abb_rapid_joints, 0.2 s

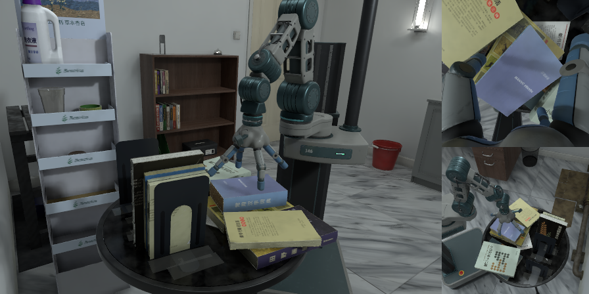R joints 28 6 3 142 0 34 116, 409 -211 125, 0 0 -100, -86 -50 0, 152, tips 0 -86 158, 124 0 138, 0 85 158, -124 0 138. Torso joints 534. Camera 1321 -129 508, -93 -18 -31, -20 98 3
MoveAbsJ [27.5,5.9,3.4,142.4,0.2,34.0,116.2], vmax, fine, tool0;
g_MoveTo 151.6;
Set_thumb [0.0,-85.6,157.6];
Set_index [124.2,0.0,138.0];
Set_middle [0.0,85.0,157.5];
Set_ring [-124.2,0.0,138.0];
Set_torso [533.6];

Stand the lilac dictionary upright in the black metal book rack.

MoveAbsJ [27.5,6.0,7.0,142.5,0.2,30.4,116.1], vmax, fine, tool0;
g_MoveTo 151.4;
Set_thumb [0.0,-85.1,157.5];
Set_index [123.9,0.0,138.1];
Set_middle [0.0,85.3,157.4];
Set_ring [-123.9,0.0,138.1];
